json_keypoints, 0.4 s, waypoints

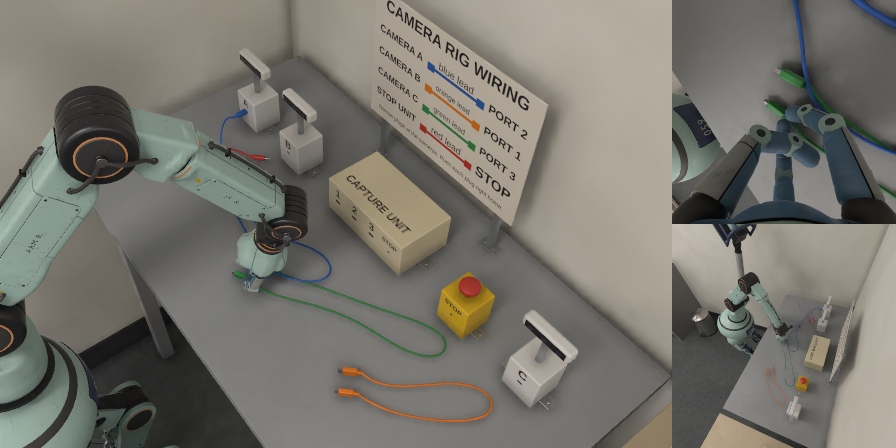R 388 -57 869, -20 33 -92, 46 -80 -39, 17, tips 0 28 103, 10 5 146, -9 5 146. Base. Camera 54 -809 2010, 37 51 -77, 81 -59 0
{"arm": {"points": [411.4, -97.0, 979.4, 379.3, -42.5, 875.8, 396.3, -71.6, 861.7], "thumb": [0.0, 28.3, 102.7], "index": [9.6, 4.8, 146.1], "middle": [-8.7, 4.7, 145.8]}, "base": [0.0, 0.0, 0.000]}

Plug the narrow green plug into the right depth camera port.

{"arm": {"points": [411.2, -97.0, 979.4, 379.6, -42.9, 875.5, 396.0, -71.2, 861.9], "thumb": [0.0, 28.3, 100.7], "index": [-11.0, -4.3, 132.4], "middle": [10.3, -4.4, 132.4]}, "base": [0.0, -0.2, 0.000]}
